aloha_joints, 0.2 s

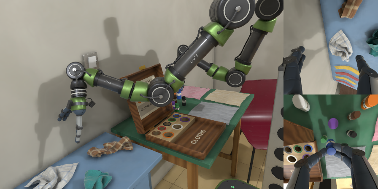R joints -17 13 108 42 -109 117, 489 -26 934, 0 0 -100, 15 -99 0, 13, tips 0 -16 145, 12 15 147, -12 14 146. L joints 41 37 77 -30 -115 -47, 532 686 973, 33 34 -88, -94 6 -33, 126, tips 0 75 145, 12 -74 147, -12 -74 147. Torso joints 625. Base. Camera -220 948 1357, 69 -63 -34, -70 -71 -10
[0.715, 0.645, 1.344, -0.527, -2.002, -0.812, 1.00, 0.000, 0.075, 0.145, 0.012, -0.074, 0.147, -0.012, -0.074, 0.147, -0.290, 0.231, 1.893, 0.735, -1.900, 2.038, 0.11, 0.000, -0.016, 0.145, 0.012, 0.015, 0.147, -0.012, 0.014, 0.146, 0.625, 0.000, 0.000, 0.000]

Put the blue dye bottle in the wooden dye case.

[0.714, 0.645, 1.344, -0.527, -2.001, -0.812, 1.00, 0.000, 0.075, 0.145, 0.012, -0.074, 0.147, -0.012, -0.074, 0.147, -0.343, 0.143, 2.004, 0.731, -1.903, 2.073, 0.00, 0.000, -0.008, 0.142, 0.012, 0.007, 0.144, -0.012, 0.006, 0.143, 0.625, 0.000, 0.000, 0.000]
